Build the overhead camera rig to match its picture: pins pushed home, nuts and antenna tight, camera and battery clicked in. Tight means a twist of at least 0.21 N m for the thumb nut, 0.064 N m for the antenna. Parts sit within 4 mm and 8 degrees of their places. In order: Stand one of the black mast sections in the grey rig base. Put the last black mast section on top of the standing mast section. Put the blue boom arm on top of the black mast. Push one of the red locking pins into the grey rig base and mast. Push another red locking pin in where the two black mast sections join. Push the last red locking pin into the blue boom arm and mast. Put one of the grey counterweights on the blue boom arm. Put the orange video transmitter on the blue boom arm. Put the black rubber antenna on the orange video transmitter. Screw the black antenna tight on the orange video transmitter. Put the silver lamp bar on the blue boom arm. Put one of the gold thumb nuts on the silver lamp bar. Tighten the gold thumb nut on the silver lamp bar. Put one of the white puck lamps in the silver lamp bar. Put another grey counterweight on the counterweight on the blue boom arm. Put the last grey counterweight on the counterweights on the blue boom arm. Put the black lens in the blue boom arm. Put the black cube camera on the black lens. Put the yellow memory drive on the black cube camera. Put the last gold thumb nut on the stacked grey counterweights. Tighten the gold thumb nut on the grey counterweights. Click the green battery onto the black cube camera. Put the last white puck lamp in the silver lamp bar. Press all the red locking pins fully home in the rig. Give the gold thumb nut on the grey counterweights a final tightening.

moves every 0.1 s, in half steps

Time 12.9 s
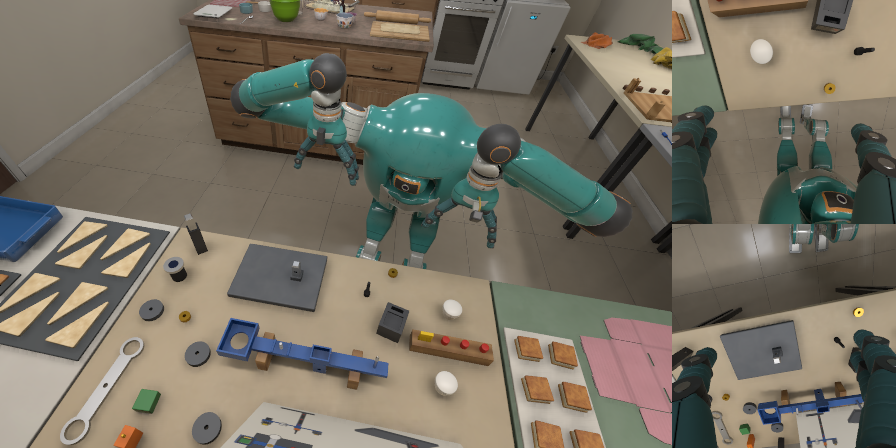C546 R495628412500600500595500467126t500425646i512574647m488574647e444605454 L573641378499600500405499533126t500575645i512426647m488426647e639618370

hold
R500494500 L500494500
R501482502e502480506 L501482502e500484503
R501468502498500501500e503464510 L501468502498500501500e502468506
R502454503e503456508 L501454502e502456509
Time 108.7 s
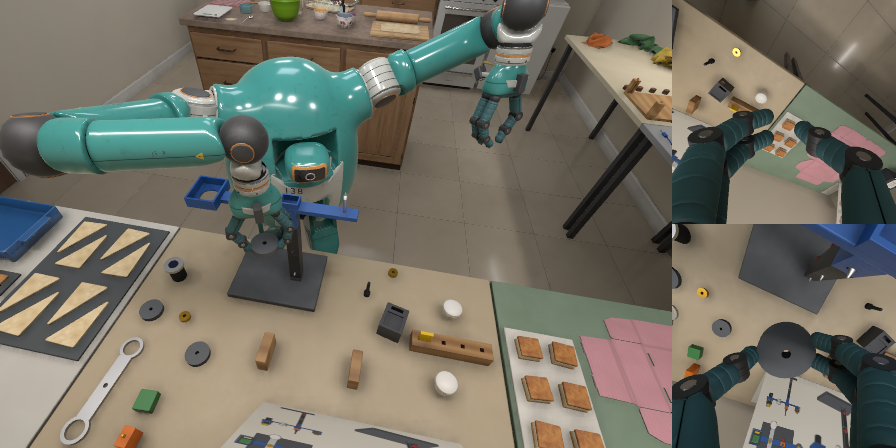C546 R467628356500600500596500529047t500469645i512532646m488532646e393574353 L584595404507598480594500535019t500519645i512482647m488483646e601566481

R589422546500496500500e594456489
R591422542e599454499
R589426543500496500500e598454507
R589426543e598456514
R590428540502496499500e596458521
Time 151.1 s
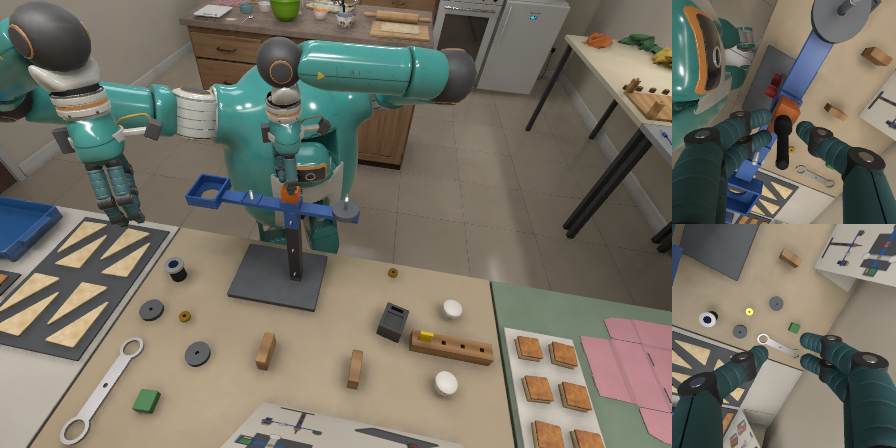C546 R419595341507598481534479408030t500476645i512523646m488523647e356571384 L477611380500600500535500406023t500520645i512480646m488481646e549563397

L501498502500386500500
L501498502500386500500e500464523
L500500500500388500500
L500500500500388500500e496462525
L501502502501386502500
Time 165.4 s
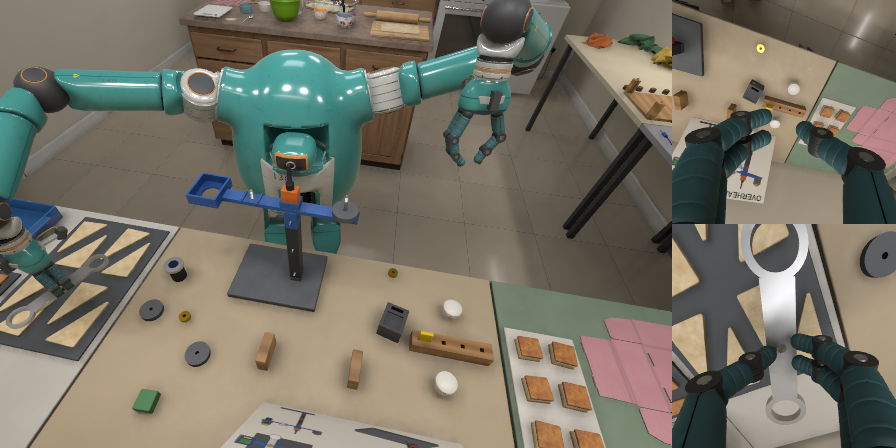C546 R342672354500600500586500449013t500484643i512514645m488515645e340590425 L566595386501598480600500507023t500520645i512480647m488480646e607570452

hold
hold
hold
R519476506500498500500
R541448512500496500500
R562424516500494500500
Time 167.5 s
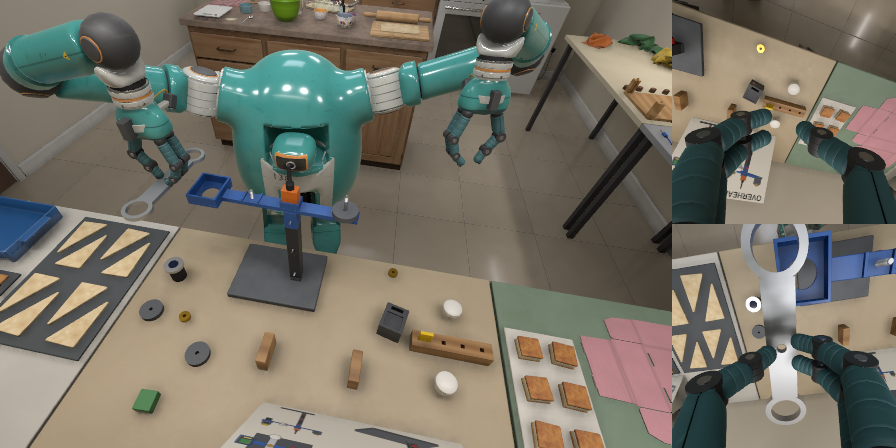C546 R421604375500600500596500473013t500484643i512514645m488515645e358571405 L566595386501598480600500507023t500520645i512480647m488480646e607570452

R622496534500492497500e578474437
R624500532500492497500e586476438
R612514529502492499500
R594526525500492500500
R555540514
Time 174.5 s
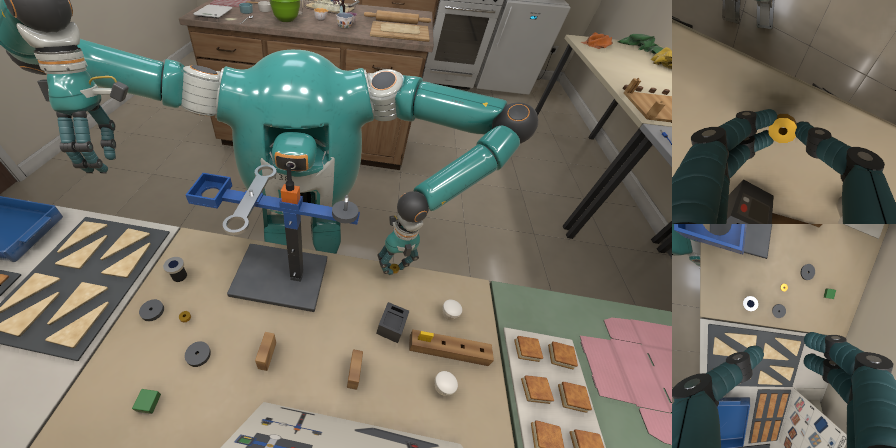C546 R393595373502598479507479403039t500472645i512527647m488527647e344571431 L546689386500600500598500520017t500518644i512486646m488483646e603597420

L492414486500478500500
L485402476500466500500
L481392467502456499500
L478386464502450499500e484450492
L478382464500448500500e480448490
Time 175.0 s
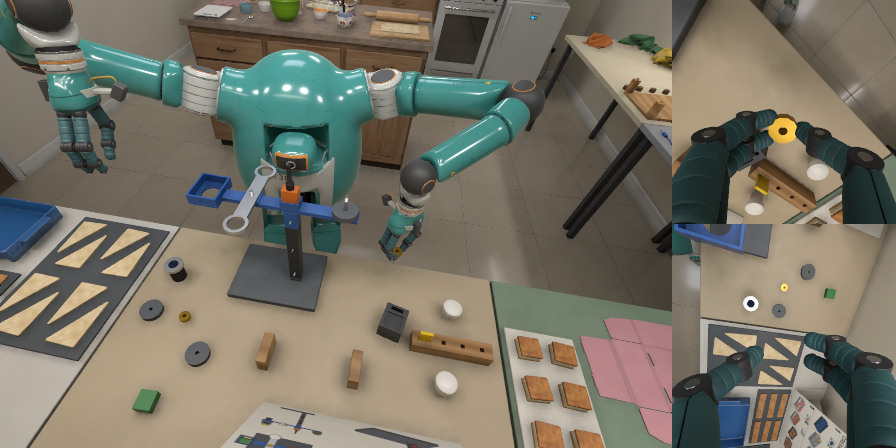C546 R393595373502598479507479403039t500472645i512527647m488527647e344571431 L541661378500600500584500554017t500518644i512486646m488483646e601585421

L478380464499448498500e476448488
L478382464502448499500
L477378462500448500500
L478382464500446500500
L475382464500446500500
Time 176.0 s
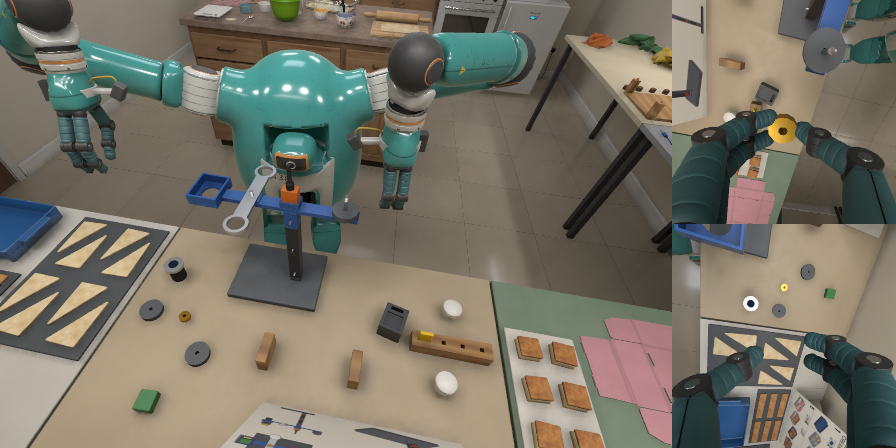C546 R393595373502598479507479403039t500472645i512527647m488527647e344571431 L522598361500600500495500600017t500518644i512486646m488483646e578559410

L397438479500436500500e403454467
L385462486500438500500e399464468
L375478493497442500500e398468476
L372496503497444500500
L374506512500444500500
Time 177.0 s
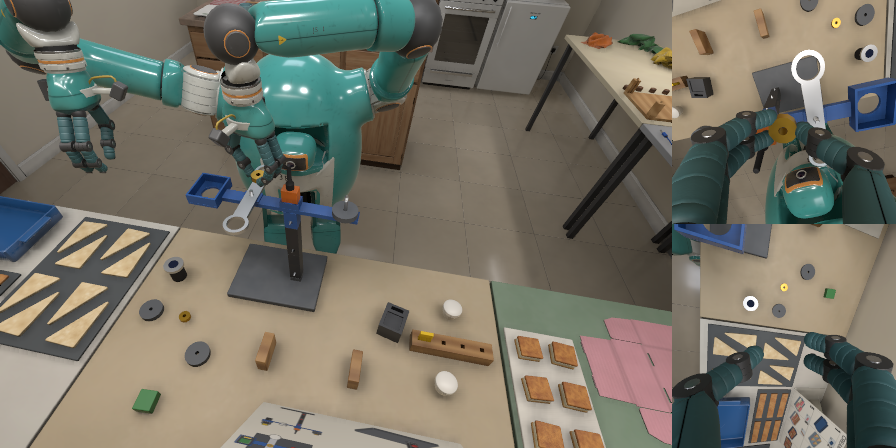C546 R393595373502598479507479403039t500472645i512527647m488527647e344571431 L461599373501600500409501542017t500518644i512486646m488483646e531545403

L444558582500454500500e468484517
L456560568500462500500e474488515
L474558539501478502500e484500502
L492548513
L500528500
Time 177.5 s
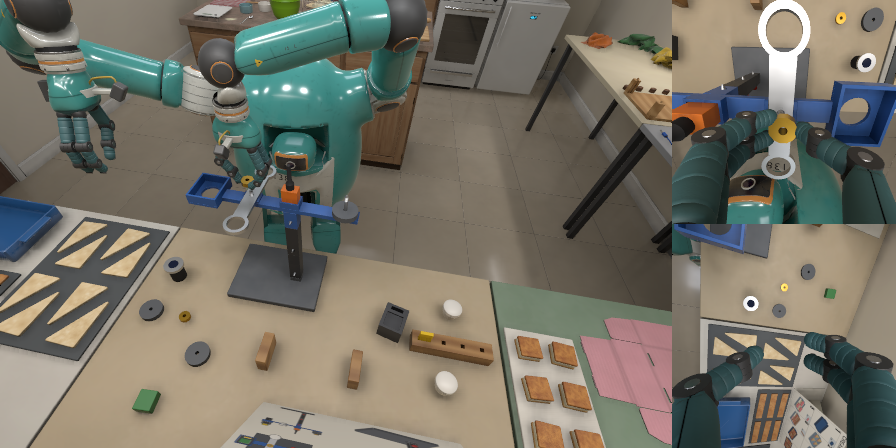C546 R393595373502598479507479403039t500472645i512527647m488527647e344571431 L453614385500600500402500521017t500518644i512486646m488483646e524543405

hold
hold
hold
L502510499498500497500
L506520498498500494500
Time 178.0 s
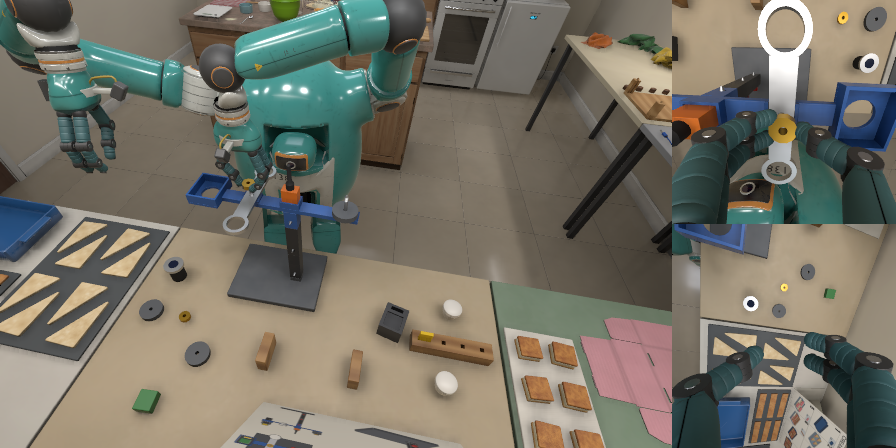C546 R393595373502598479507479403039t500472645i512527647m488527647e344571431 L454616385502600500402502521017t500518644i512486646m488483646e524544404

L504522499
L501518502
L501512502
L500504500
hold
hold
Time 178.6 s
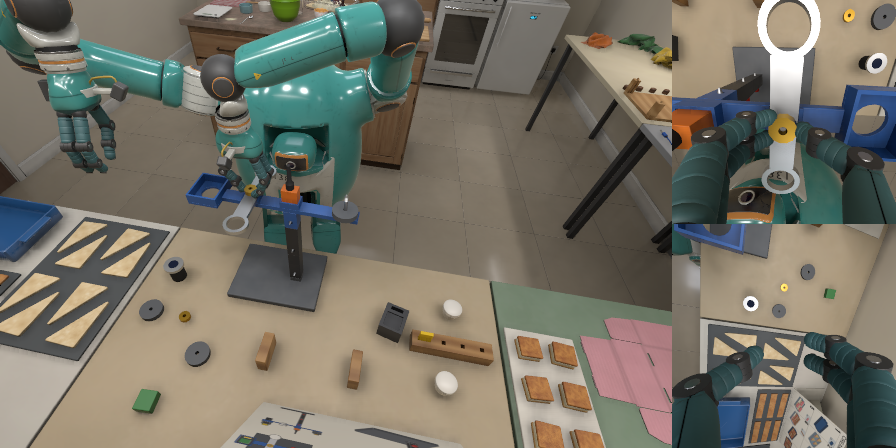C546 R393595373502598479507479403039t500472645i512527647m488527647e344571431 L454619385503600500402503521017t500518644i512485646m488483646e523545404

L500500500500546500500t500480491i500516494
L498500501498594501500e513520480
L498500501498612501500
L500500503498612501500
L500500503498612501500e518530477
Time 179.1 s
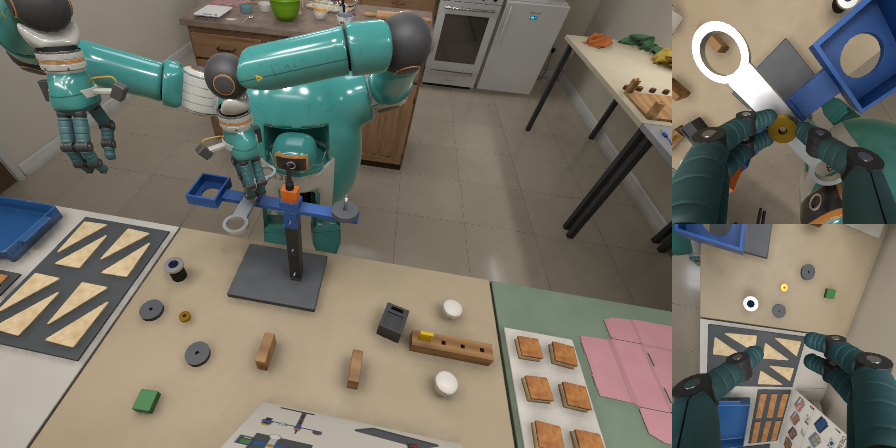C546 R393595373502598479507479403039t500472645i512527647m488527647e344571431 L454619385501600496452504587017t500518644i512485646m488483646e527550398

L500500500500612500500t500481492i500516494
L501500502500612500500
L501500502500612500500e513532478
L500498500498612501500
L500500500498614501500
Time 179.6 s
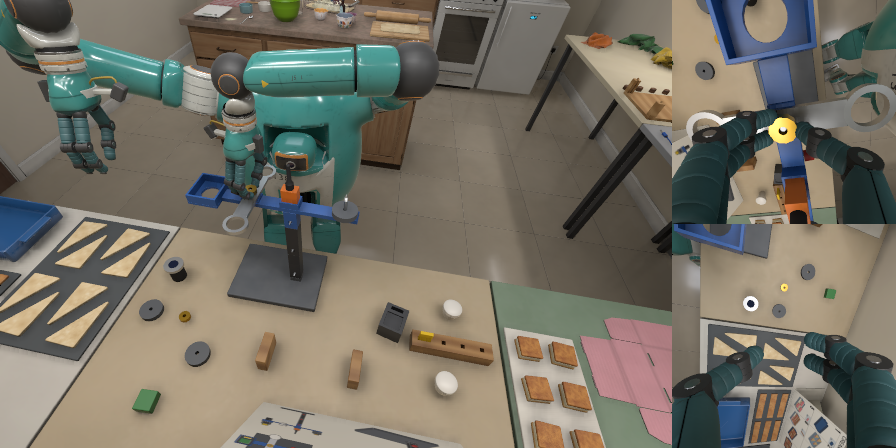C546 R393595373502598479507479403039t500472645i512527647m488527647e344571431 L455619385497600496551505586017t500518644i512486646m488483646e531559393

L500500500498612501500e510532483
L500500500500614500500
L500498500499614498500
L500498500498612501500
L500500500498612501500e500528487
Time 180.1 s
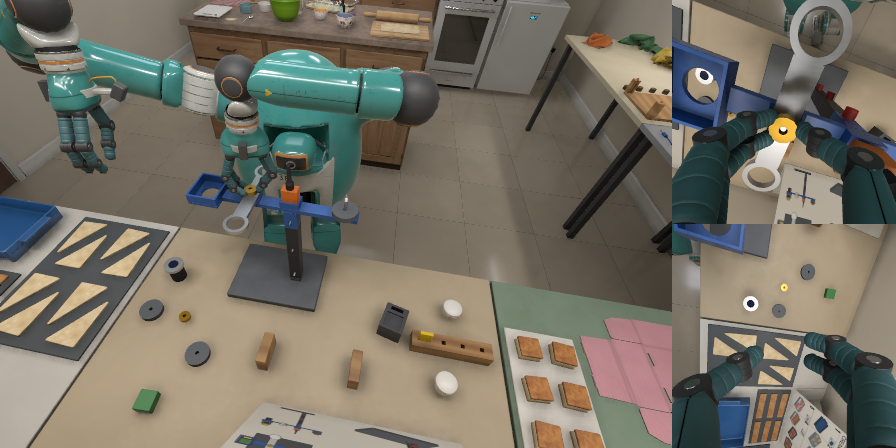C546 R393595373502598479507479403039t500472645i512527647m488527647e344571431 L455619385495600500600505499017t500518644i512486647m488484646e533569388

L499500498498614501500
L499498498497612500500
L499498498497612500500
L499500498498614501500e488522494
L499500498500614500500
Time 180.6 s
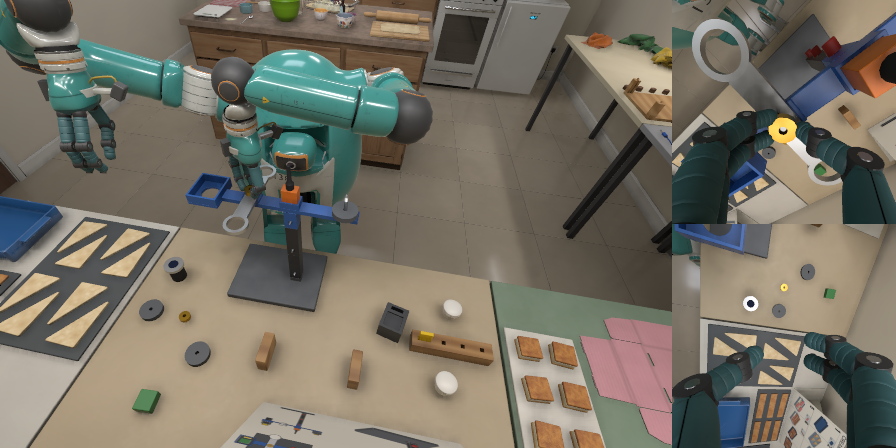C546 R393595373502598479507479403039t500472645i512527647m488527647e344571431 L455619385497600503549505413017t500518644i512486647m488484646e531576385

L497498500497614500500
L497500500497614500500e489504498
L497500500500612500500e491490502
L497498500500612500500e492486503
L497498500498614501500e492490503
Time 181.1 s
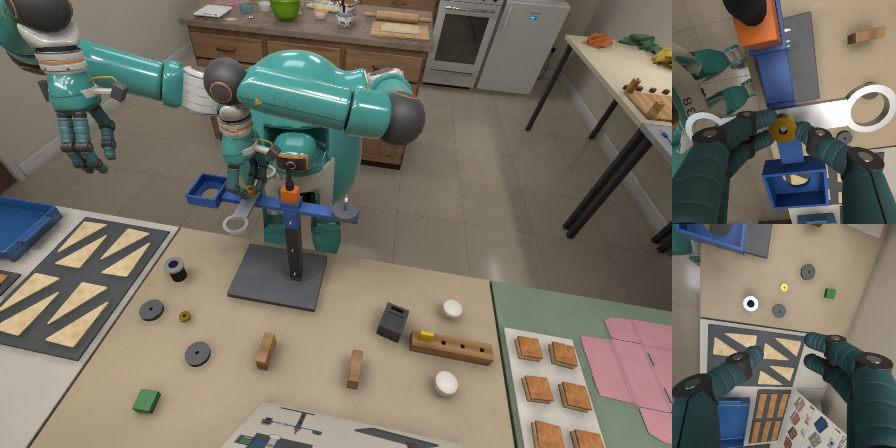C546 R393595373502598479507479403039t500472645i512527647m488527647e344571431 L455619384501600504449504414017t500518644i512485647m488484646e528577385

L497498500498614501500t500485494i500512495m500512495
L498500501497612500500t500495499i500504499m500504499e489512498
L498500501498604501500t500501500i500499500m500499500
L498498501500568500500t500502500i500498500m500498500
Lt500503500i500497500m500497500
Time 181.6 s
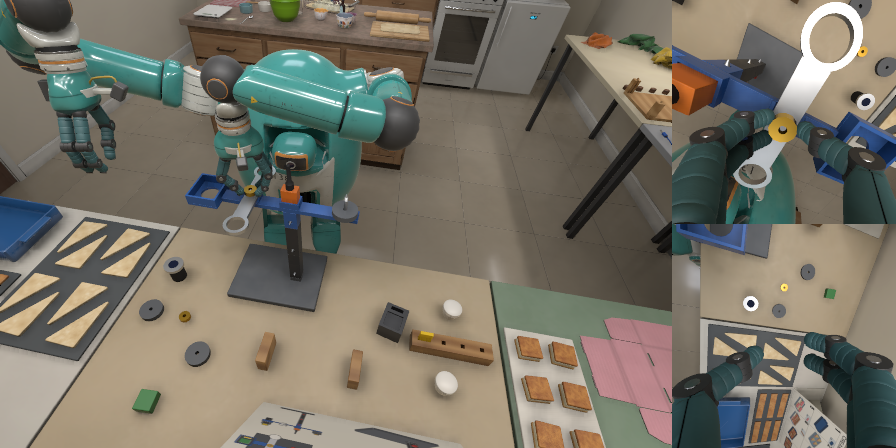C546 R393595373502598479507479403039t500472645i512527647m488527647e344571431 L454619385503600502402503479022t500521645i512483647m488481646e526580384

Lt500504500i500497500m500497500
Lt500505500i500492499m500495500
Lt500503500
Li500495499
L500500500498492501500i500499500
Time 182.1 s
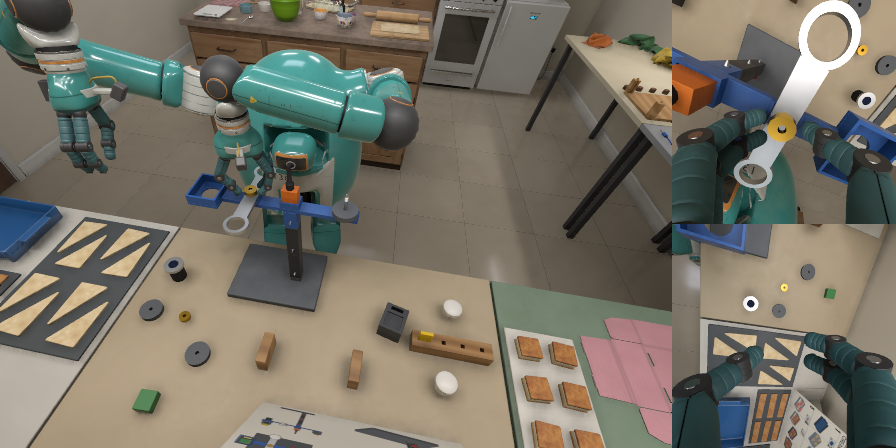C546 R393595373502598479507479403039t500472645i512527647m488527647e344571431 L454619385503600501402503478033t500525645i512475646m488476646e525580384

L500502500498454501500
L502502499497410502500e509480506
L502500499497390502500
L500498500497386502500
L500502500500386503500e509476506
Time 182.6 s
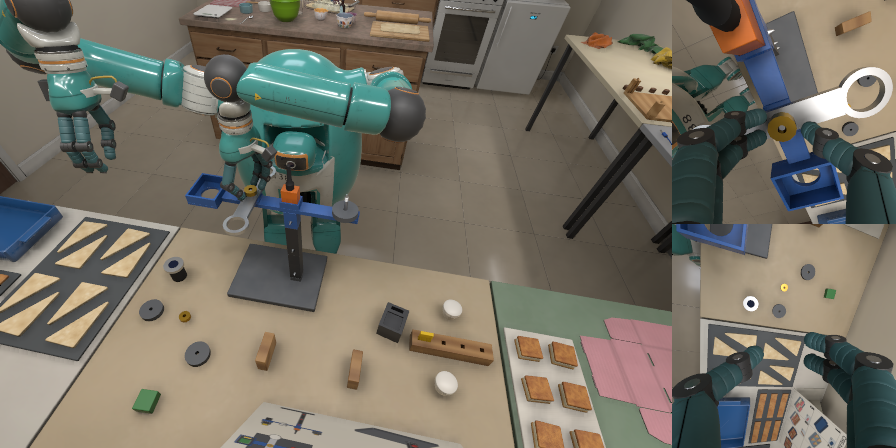C546 R393595373502598479507479403039t500472645i512527647m488527647e344571431 L454619384501600500453500412033t500525645i512476646m488476646e528576386

L502502499500386503500
L502500499500384503500
L501498502501384502500e506472511
L501500502503386500500
L501500502500386500500
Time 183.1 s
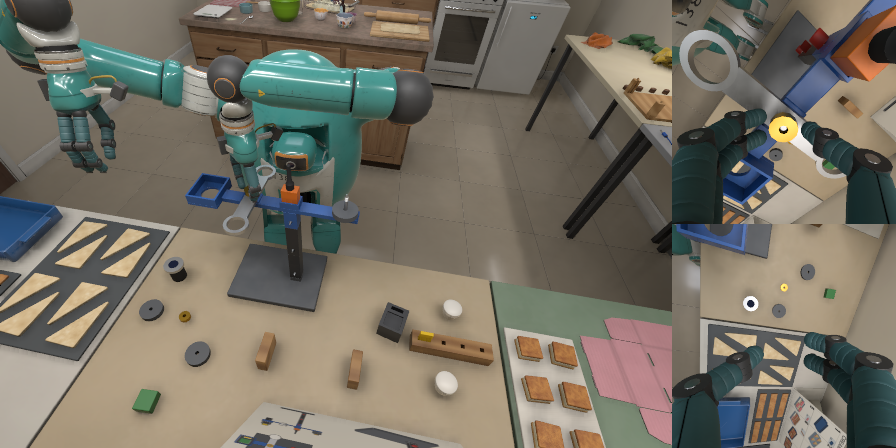C546 R393595373502598479507479403039t500472645i512527647m488527647e344571431 L455620384499600500554500416033t500525645i512476646m488476646e530569388

L503500500500386500500e502470513
L501500502501386502500
L500500500501384502500e500466517
L501500502503386500500
L501498502502386499500
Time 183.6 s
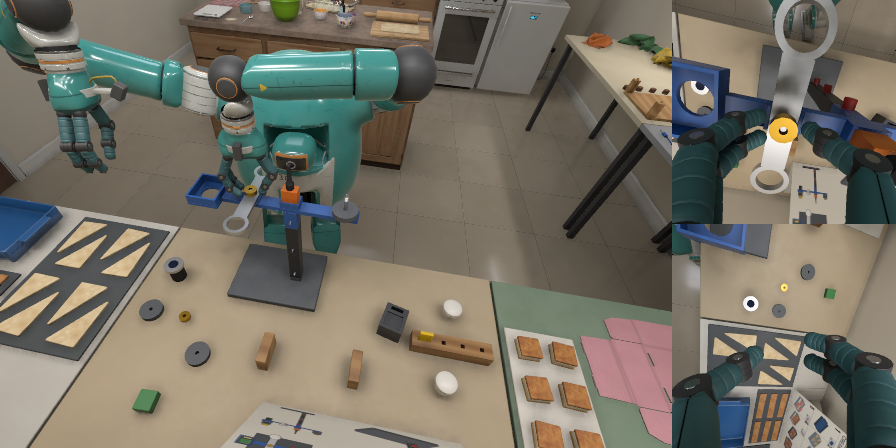C546 R393595373502598479507479403039t500472645i512527647m488527647e344571431 L455620385499600500600501507033t500525645i512476646m488476646e530560392

L501500502502386499500e496466521
L498500501500386500500
L498500501500384500500
L498502501500386500500e491466524
L500500500500384500500
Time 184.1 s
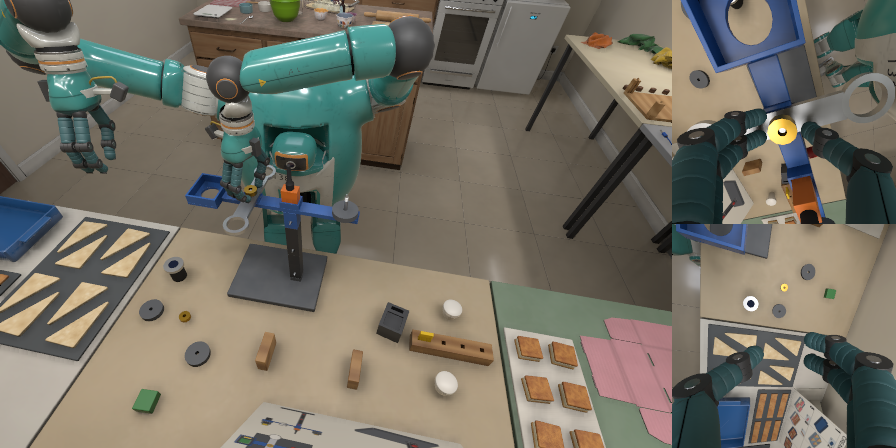C546 R393595373502598479507479403039t500472645i512527647m488527647e344571431 L455620385500600499542501591033t500525645i512476646m488476646e528552397

L500498500500384500500e492464529
L498500501501386502500
L498500501500386500500e484466532
L500500500500386500500
L500500500500386500500e479464538
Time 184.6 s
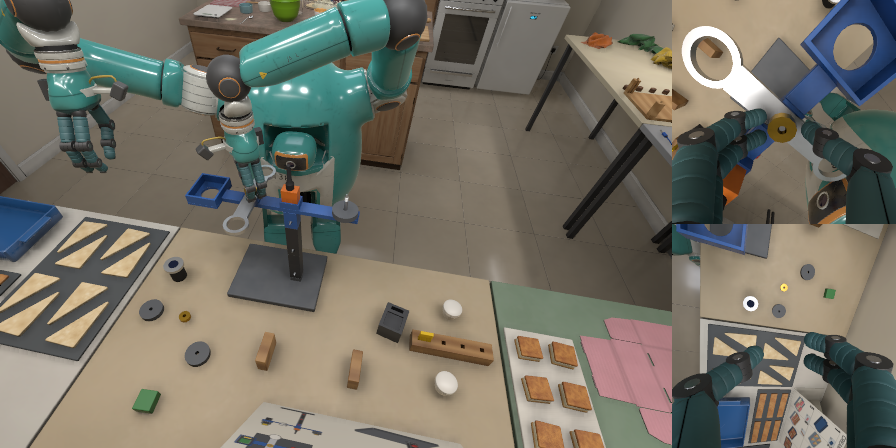C546 R393595373502598479507479403039t500472645i512527647m488527647e344571431 L454619385499600500441500581033t500525645i512476646m488476646e524543406

L500502500500386500500t500497500i500504500m500504500
L499500498500386500500t500496500m500505500
L499500498500394500500i500504500e475474536
L500500500500432500500t500496500i500504500m500505500
L500498500500476500500t500496500i500504500m500505500
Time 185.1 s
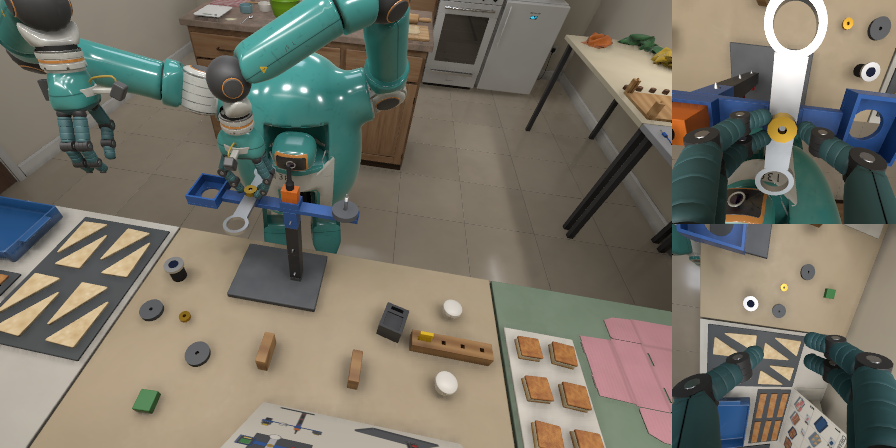C546 R393595373502598479507479403039t500472645i512527647m488527647e344571431 L454619385499600499401499511023t500521645i512480646m488481646e518536414

Lt500496500i500504500m500505500
Lt500501500i500499500m500505500
Lt500497499i500503499m500502499
Lt500488496i500509497m500507497
L498502501500508500500t500486495i500510497m500508497
Re502500499 L500500500500550500500t500490496i500508497m500507497e521524467
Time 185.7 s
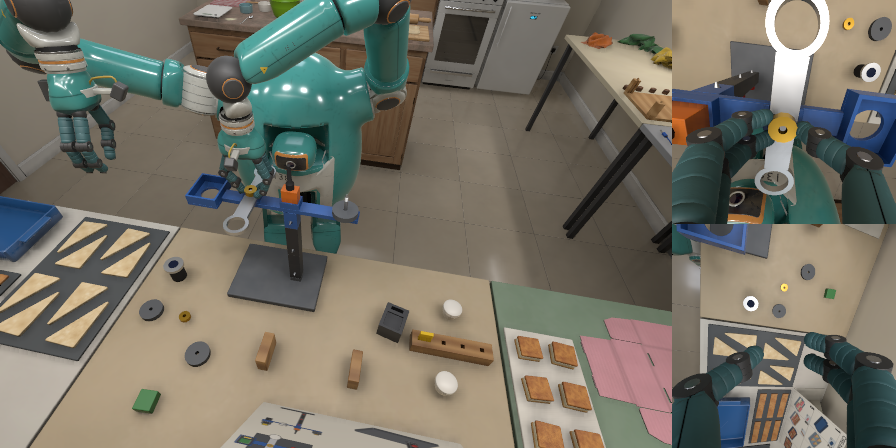C546 R393595373502598479507479403039t500472645i512527647m488527647e344571431 L454620385499600499401499513018t500518645i512482646m488484646e518536414

L502500499500594500500t500489496i500510497m500508497
L500500497500614500500t500487495i500512496m500510496
L500498500498618501500t500485494i500512496m500511496e521532464
L500500500498618501500t500483493i500514495m500512495
L499500498500620500500t500481492i500515495m500514495
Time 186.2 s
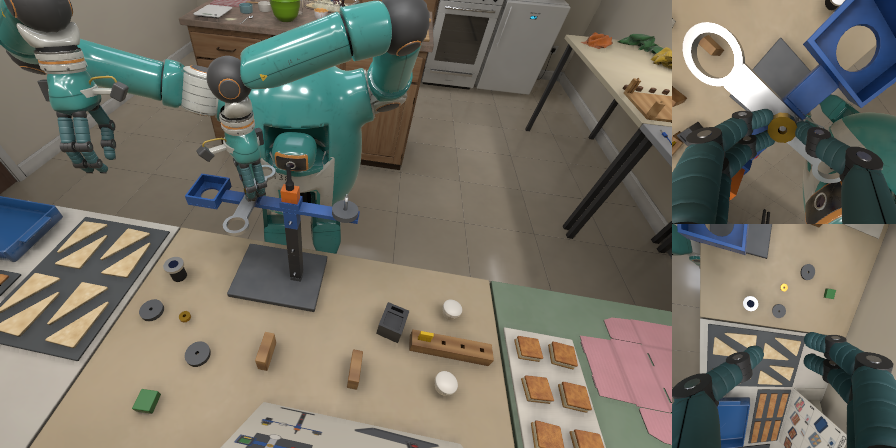C546 R393595373502598479507479403039t500472645i512527647m488527647e344571431 L454620385499600499456501590017t500518645i512482646m488485646e526545403

L499498498500620500500t500481491i500516494m500514494e514536469
L499498498500618500500
L499498498500620500500e509532476
L496500498500620500500
L496498498500620500500
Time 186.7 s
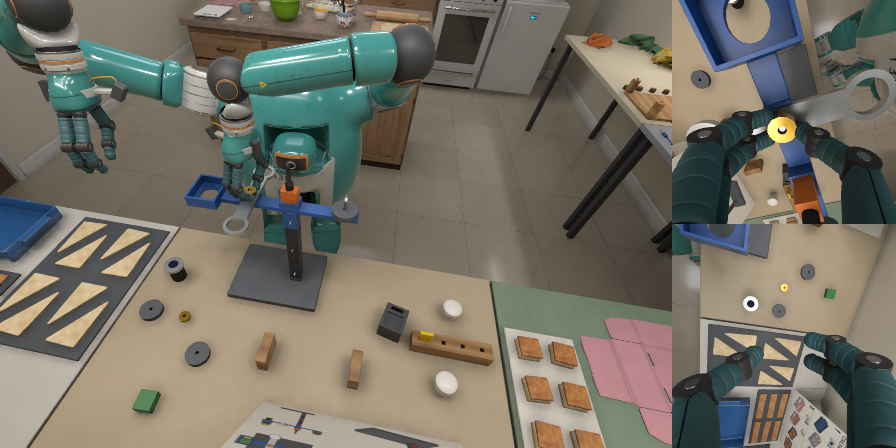C546 R393595373502598479507479403039t500472645i512527647m488527647e344571431 L455620384500600499561501579017t500517645i512482646m488485646e529555395

L497498500500618500500e503532480
L496498501498618501500
L497498502498620501500e499528486
L496498501500620500500
L496498501499618498500
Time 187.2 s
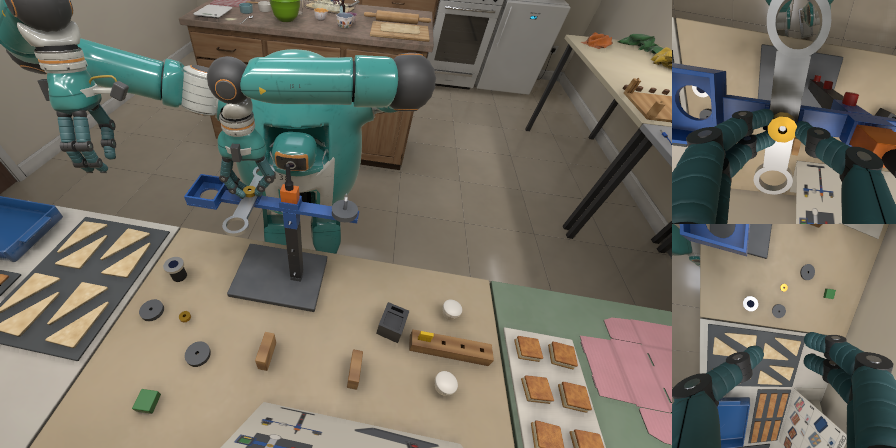C546 R393595373502598479507479403039t500472645i512527647m488527647e344571431 L455620384499600499598500481017t500518645i512482646m488485646e530564390

L496498501500620500500e496520491
L495498504500620500500
L495498504497620500500e496518491
L497498502497620500500
L497496502499618498500
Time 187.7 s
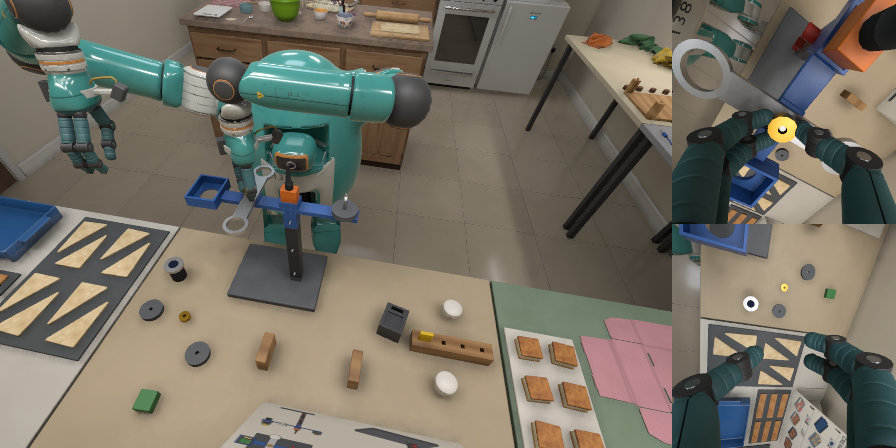C546 R393595373502598479507479402039t500472645i512527647m488527647e344571431 L454620384499600499526499404017t500518645i512482646m488485646e529571387

L497496502500618500500e495522494
L498498504500620500500
L498498504497620500500t500486494i500512496m500510496
L498498504497620500500t500495498i500504499m500504499e495520494
L498498501499612498500t500501500i500499500m500499500
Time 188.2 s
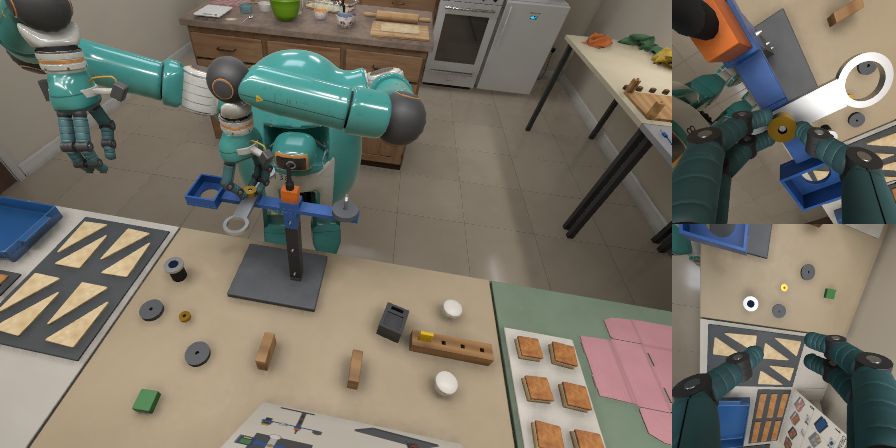C546 R393595373502598479507479403039t500472645i512527647m488527647e344571431 L454620384499600499426499433018t500518645i512482646m488485646e528577385

L498498501500572500500t500502500i500498500m500498500
Lt500503500i500498500m500497500
L500500500500504500500t500504500i500497500m500496500
Lt500505500i500496499m500493500
L500500500
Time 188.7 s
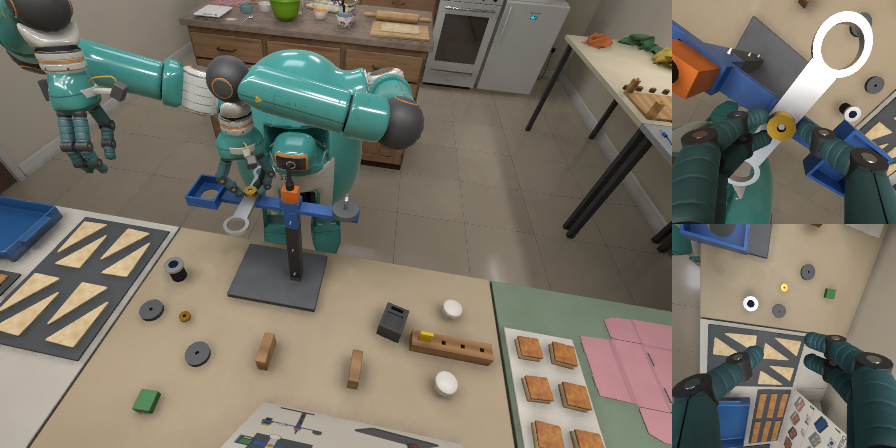C546 R393595373502598479507479403039t500472645i512527647m488527647e344571431 L454620384499600500408499460027t500523645i512477647m488480646e528579384

Li500499500
L500500500500492500500
L502500499500450500500
L502500499500406500500e505478506
L502498499502386499500t500501501
